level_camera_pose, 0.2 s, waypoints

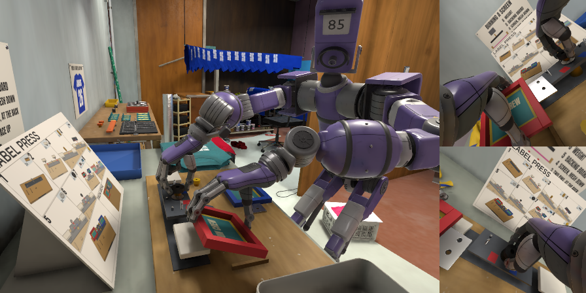R -100 292 597, 0 100 -1, -96 0 -29, 27, tips 15 25 124, 24 67 125, 6 66 125, -10 43 56. L 9 285 443, -33 92 -21, 89 38 25, 96, tips 16 20 119, 21 -111 121, 4 -110 124, -13 -110 120. Base. Camera 390, 1 29 96, 100 -3 0
R475573399500600499404500471027t500500500i500500500m500500500r500500500 L502571361467592479589538525096t500500500i500500500m500500500r500500500 B500500500

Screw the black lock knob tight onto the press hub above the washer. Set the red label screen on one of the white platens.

R475573399500600500401500485012t502512497i499494499m500495498 Lt496485503i499513504m501513502r500506502
